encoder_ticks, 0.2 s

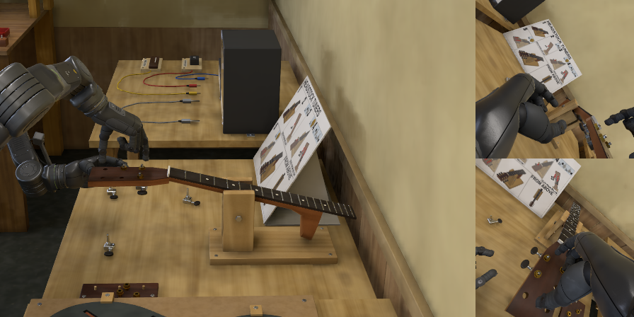R joints 146 10 -112 96 97 -70 92, 509 34 232, 1 8 -100, 99 -14 0, 55, tips 15 -2 125, 15 92 126, 6 43 74, -10 40 66, -21 39 59. L joints 100 61 -122 134 139 67 32, 506 141 153, 58 -80 14, -81 -58 0, 14, tips 15 -26 124, 15 -67 125, 7 -44 75, -10 -40 66, -21 -39 60. Torso joints 176. Base. Camera 295 -1468 865, 28 88 -39, 96 -30 2
3713,2164,773,3138,3152,1252,3090,55,15,-2,125,15,92,126,6,43,74,-10,40,66,-21,39,59,3189,2738,657,3578,3624,2805,2417,14,15,-26,124,15,-67,125,7,-44,75,-10,-40,66,-21,-39,60,176,0,0,2048

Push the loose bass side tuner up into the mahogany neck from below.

3746,2276,758,3269,3111,1318,3218,43,15,8,124,15,84,125,7,44,74,-10,40,66,-21,39,59,3189,2738,657,3579,3624,2806,2416,14,15,-26,124,15,-67,125,6,-44,75,-10,-40,67,-21,-39,60,176,0,0,2048
